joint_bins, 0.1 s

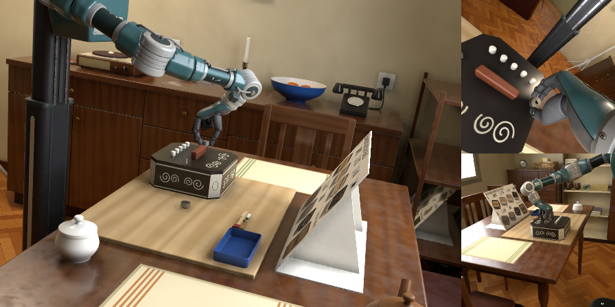R joints 66 -2 -88 54 95 -105 -134, 460 83 884, 0 0 -100, -98 -21 0, 17, tips 14 30 124, 24 62 125, 7 62 125, -10 43 56, -22 42 51. Torso joints 787. Base. Camera 1134 -1366 1321, -36 89 -28, 90 41 13

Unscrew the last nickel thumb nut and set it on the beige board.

128 128 128 128 128 128 128 6 128 128 128 128 128 128 128 128 128 128 128 128 128 128 128 128 128 128 128
